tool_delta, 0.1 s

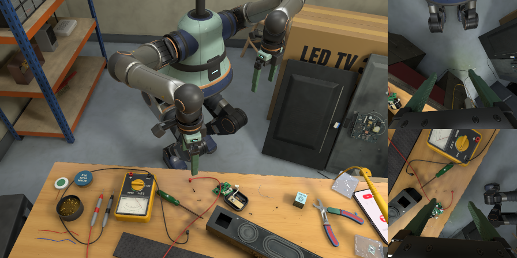R -11 665 495, 0 100 0, -29 0 96, 80. L 245 646 813, 0 100 0, 76 0 65, 80. Camera 1521, 0 74 68, 100 0 0

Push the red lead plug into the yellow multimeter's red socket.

R500500517 L500500516500500500500
